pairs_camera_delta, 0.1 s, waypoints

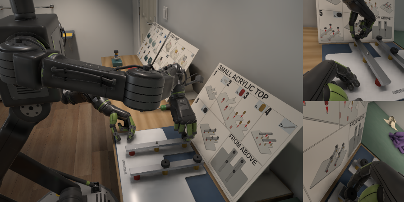R 122 121 802, 0 88 48, 32 46 -83, 20, tips 15 30 124, 24 64 125, 6 64 124, -10 43 56, -22 42 51. L -105 136 844, 16 95 -28, -98 11 -19, 21, tips 15 -29 124, 24 -64 125, 6 -65 125, -10 -40 67, -21 -39 60. Base. Camera 544, 0 -88 -47

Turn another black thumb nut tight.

R: position x=+0 y=+1 z=+0 rotation rx=-0.2 ry=+5.7 rz=+3.5 grip=-15 thumb thumb_x=+2 thumb_y=+22 thumb_z=-7 index index_x=-2 index_y=-9 index_z=-3 middle middle_x=+0 middle_y=-9 middle_z=-3 ring ring_x=+0 ring_y=+0 ring_z=+0 little little_x=+1 little_y=+0 little_z=+0 | L: position x=+1 y=+4 z=+4 rotation rx=+0.4 ry=-0.5 rz=+0.6 grip=+4 thumb thumb_x=+0 thumb_y=+0 thumb_z=+0 index index_x=+0 index_y=+0 index_z=+0 middle middle_x=-1 middle_y=-7 middle_z=+3 ring ring_x=+0 ring_y=+0 ring_z=-1 little little_x=+0 little_y=+0 little_z=+1 | base forward=+0 left=+0 turn_left=+0.0
